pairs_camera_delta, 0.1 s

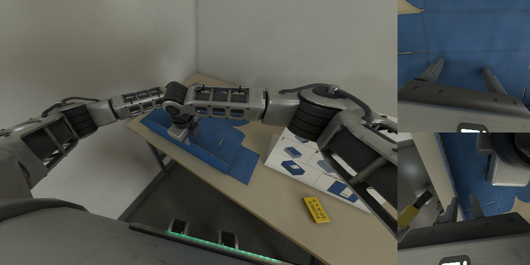R -33 22 503, 10 48 87, 54 -76 36, 28. L -39 -38 637, 19 47 86, 67 58 -46, 89. Base. Head 12 52. Camera 1291, 0 -62 -78

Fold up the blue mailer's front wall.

R: position x=+9 y=-9 z=+12 rotation rx=+4.9 ry=-1.6 rz=+2.0 grip=-6 | L: position x=-3 y=+14 z=+10 rotation rx=-1.1 ry=-0.6 rz=+0.9 grip=+1 | base forward=+0 left=+0 turn_left=+0.0 | head pan=+0.0 tilt=-0.2
